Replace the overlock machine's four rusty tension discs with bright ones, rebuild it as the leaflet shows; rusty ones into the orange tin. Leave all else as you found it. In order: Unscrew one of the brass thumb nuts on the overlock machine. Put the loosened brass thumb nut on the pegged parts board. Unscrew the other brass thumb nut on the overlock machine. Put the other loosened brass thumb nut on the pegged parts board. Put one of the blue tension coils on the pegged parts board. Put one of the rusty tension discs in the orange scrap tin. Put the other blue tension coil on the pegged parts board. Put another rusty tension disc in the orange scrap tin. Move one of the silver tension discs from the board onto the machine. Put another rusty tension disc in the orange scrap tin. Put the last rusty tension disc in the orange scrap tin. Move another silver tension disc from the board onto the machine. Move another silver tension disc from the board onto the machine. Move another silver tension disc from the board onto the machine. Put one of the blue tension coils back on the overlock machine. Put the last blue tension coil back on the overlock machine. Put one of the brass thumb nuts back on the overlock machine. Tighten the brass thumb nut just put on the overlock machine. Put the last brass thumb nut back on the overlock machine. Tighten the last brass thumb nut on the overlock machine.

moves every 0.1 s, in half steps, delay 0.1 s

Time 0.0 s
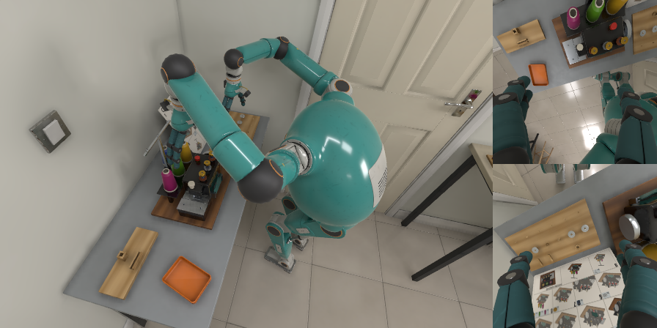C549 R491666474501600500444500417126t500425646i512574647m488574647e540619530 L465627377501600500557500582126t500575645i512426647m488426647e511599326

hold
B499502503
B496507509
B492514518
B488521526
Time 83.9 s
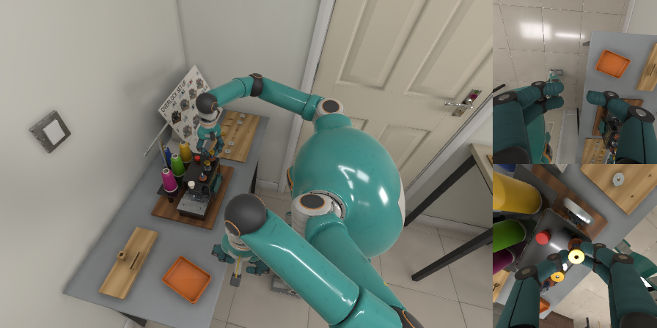C549 R470680424500600500579500561015t500484645i512516646m488516646e512638483 L503650302500600500402500522030t500524629i512477631m488477631e562613261

R501500498500478500500
R501500498500496500500
hold
R500498500
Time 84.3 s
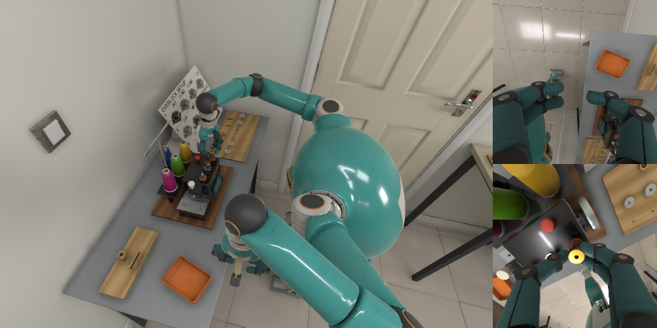C549 R470680424500600500566500575015t500484645i512516646m488516646e512639483 L503650302500600500402500522030t500524629i512477631m488477631e562613261

R500496500
R500490500
R500482500
R501474503500504500500e501480498
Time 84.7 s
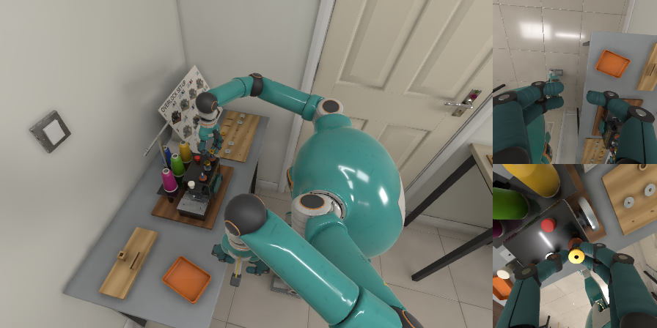C549 R470679424500600500566500575015t500484645i512516646m488516646e512638483 L503650302500600500402500522030t500524629i512477631m488477631e562613261

R504466515500524500500e514458513
R509464536500550500500e523452527
R517474566500574500500
R525490592500588500500
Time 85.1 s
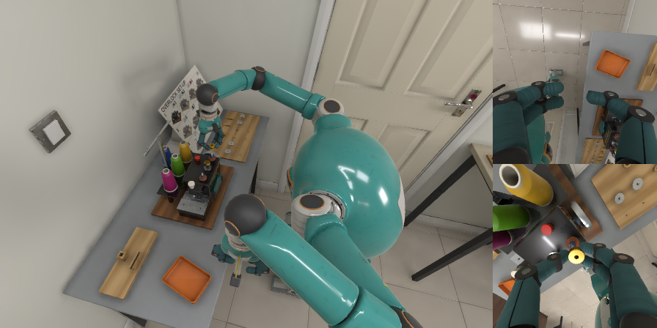C549 R472672429500600500583500555015t500484645i512516646m488516646e517630489 L503650302500600500402500522030t500524629i512477631m488477631e562614261

R528498607500596500500
R529502610498596499500e568496575
R528508607500596500500e570494567
R527516604501596498500e571500561
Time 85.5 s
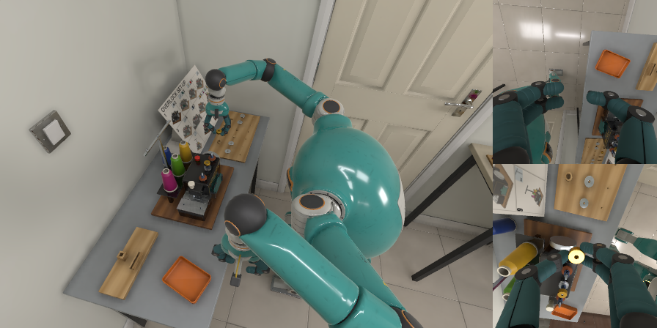C549 R477671449500600500600500496015t500484645i512516646m488516646e527630502 L503650302500600500402500522030t500524629i512477631m488477631e562614261

R527530600501596498500e568506553
R527542595500596500500e569506546
R524558589500598500500
R523568582500596500500
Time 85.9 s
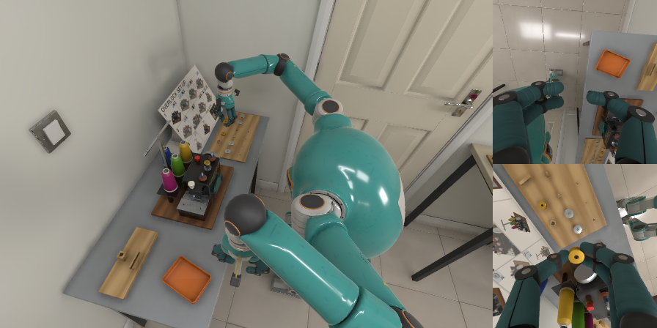C549 R483679474500600500565500424015t500484645i512516646m488516646e546632516 L503651302500600500402500522030t500524629i512477631m488477631e562614261

R519576571502596501500
R518586564500596500500
R516590559500596500500
R515586552502594501500
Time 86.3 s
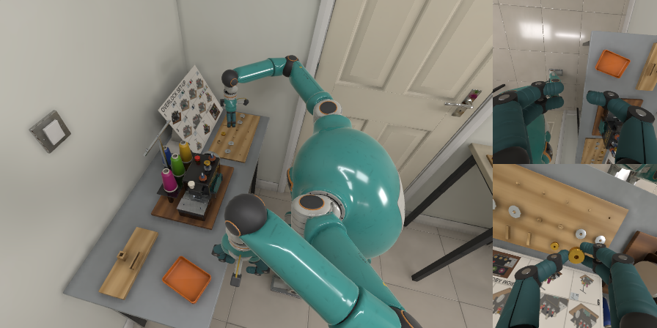C549 R487697489501600500497500400015t500484645i512516646m488516646e555637522 L503650302500600500402500522030t500524629i512477631m488477631e562614261

R512570539502580501500
R508548526500560500500
R504524515500534500500
hold
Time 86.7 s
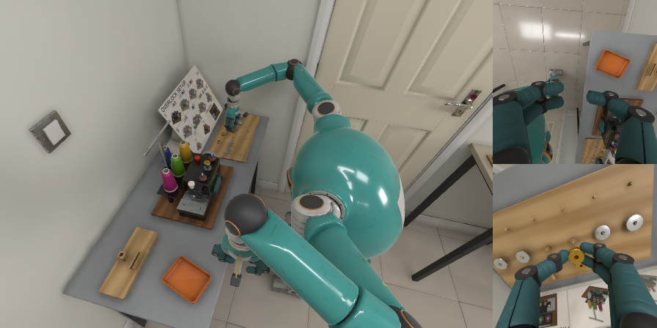C549 R489710496501600500449500414015t500484645i512516646m488516646e558641523 L503650302500600500402500522030t500524629i512477631m488477631e562614261

hold
R499498497500500500500
hold
R500500500
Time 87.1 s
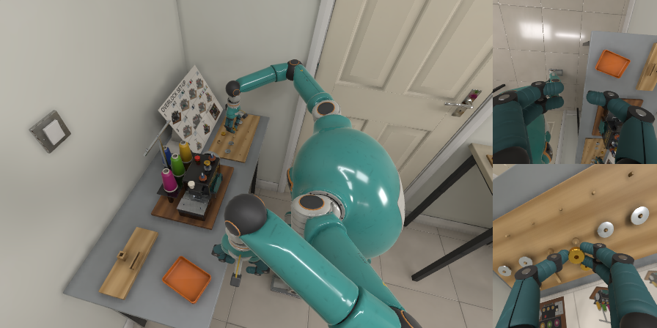C549 R489711497501600500444501417015t500484645i512516646m488516646e558641523 L503650302500600500402500522030t500524629i512477631m488477631e562614261

R500502500
R503510499
R506518496
R506522496
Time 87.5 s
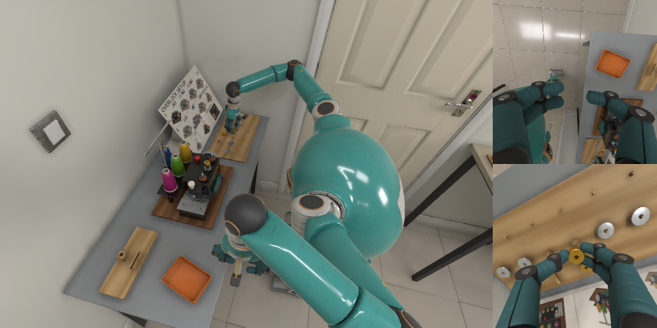C549 R490713497501600500444501417015t500484645i512516646m488516646e558642523 L503650302500600500402500522030t500524629i512477631m488477631e562614261

R504524500499500502500
R502522501
R502518501
R501518498
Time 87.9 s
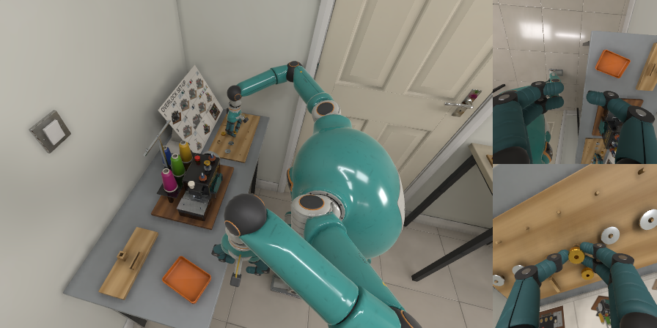C549 R490717497500600500444500417015t500484645i512516646m488516646e559643523 L503650302500600500402500522030t500524629i512477631m488477631e562614261

R500516500
R500510500
R500506500
R500504500
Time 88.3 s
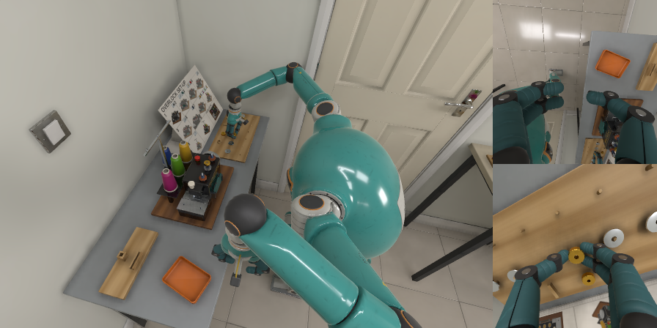C549 R491720496500600500444500417015t500484645i512516646m488516646e558644523 L503650302500600500402500522030t500524629i512477631m488477631e562614261

hold
hold
Rt500512496i500491497m500491497
Rt500504499i500497499m500497499
R500500500500498500500t500499500i500501500m500501500
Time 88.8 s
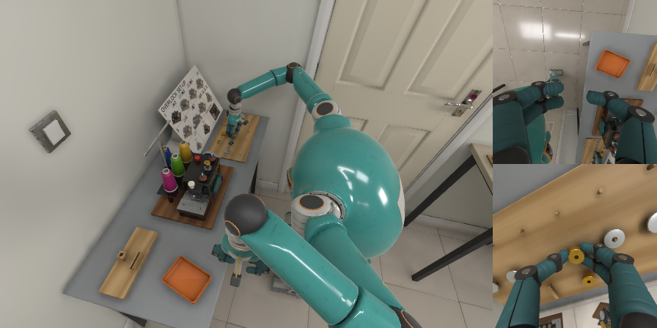C549 R491720496500600500444500417015t500484645i512516646m488516647e558644523 L503650302500600500402500522030t500524629i512477631m488477631e562614261

Rt500498500i500502500m500502500
R500492500t500497500i500503500m500503500
R500482500t500496500i500504500m500504500
R500468500t500496500i500504500m500504500
